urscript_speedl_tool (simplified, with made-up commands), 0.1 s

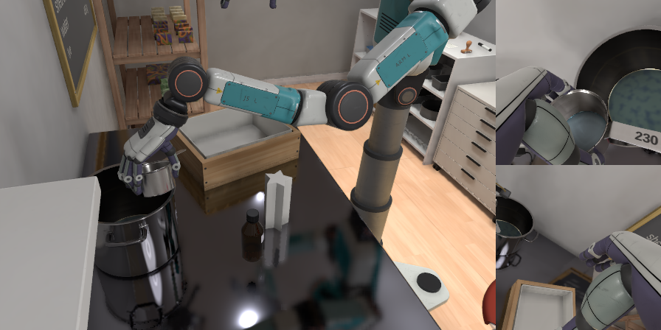R 2 209 964, 0 100 0, -100 0 -10, 93, tips 15 -10 122, 21 103 119, 4 105 123, -13 105 119, -28 101 98. L -191 474 633, 10 99 -2, 92 -9 37, 72, tips 15 -4 123, 23 -96 121, 4 -86 123, -12 -82 119, -27 -83 106. Camera 718, 0 57 82, 100 0 0

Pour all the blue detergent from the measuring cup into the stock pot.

right: speedl(in_tool([0.000, 0.000, 0.000, 0.00, 0.00, 0.00]), a=5)
right: rq_move(0)
right: set_thumb([0.000, 0.000, 0.000])
right: set_index([0.000, 0.000, 0.000])
right: set_middle([0.000, 0.000, 0.000])
right: set_ring([0.000, 0.000, 0.000])
right: set_little([0.000, 0.000, 0.000])
left: speedl(in_tool([-0.073, 0.087, 0.007, 0.17, 0.61, -0.34]), a=5)
left: rq_move(99)
left: set_thumb([0.000, 0.000, 0.000])
left: set_index([0.000, 0.000, 0.000])
left: set_middle([0.000, 0.000, 0.000])
left: set_ring([0.000, 0.000, 0.000])
left: set_little([0.000, 0.000, 0.000])
